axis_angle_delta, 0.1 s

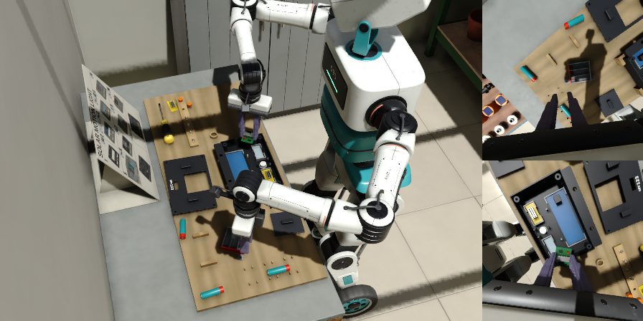R 379 -63 956, 0 0 -100, 86 -50 0, 33. L 479 361 984, 0 0 -100, -43 -90 0, 25. Base. Camera 665 1165 2312, -13 -63 -76, -98 20 0

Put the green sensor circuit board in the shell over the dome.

right position: -0.9 2.3 0.0; rotation: 0.03 0.02 -1.00 15.5; gripper: 3.0
left position: 0.0 0.0 0.0
base: 0.0 0.0 0.0
